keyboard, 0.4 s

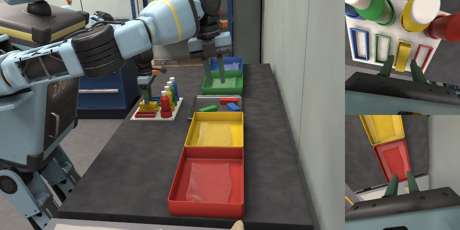R 97 299 922, 13 99 -3, 98 -13 -17, 24. L -158 553 1492, 0 100 1, -18 1 -98, 44. Base. Camera 618, -3 39 92, 100 8 0

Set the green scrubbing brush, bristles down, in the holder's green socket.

L> d20 r69 s6 q3
